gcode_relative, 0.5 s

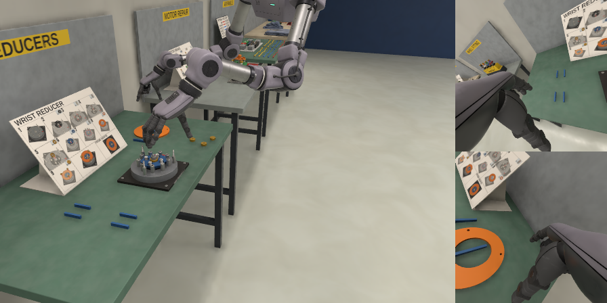R 497 -424 138, 3 2 -100, 100 -9 3, 71, tips 15 -12 123, 26 104 125, 5 44 74, -11 40 66, -27 38 59. L 593 424 300, 0 0 -100, -100 0 0, 96, tips 15 12 123, 26 -105 124, 5 -106 125, -16 -106 122, -40 -102 103. Base. Camera 776 1254 692, -36 -81 -46, -92 39 3

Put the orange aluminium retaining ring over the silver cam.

T1 G91 G1 X-19.9 Y48.8 Z-33.3 A-0.4 B0.6 C3.3 S53.9
T1 M100 (thumb) 0.2 11.7 1.5
T1 M100 (index) -1.4 -15.3 1.0
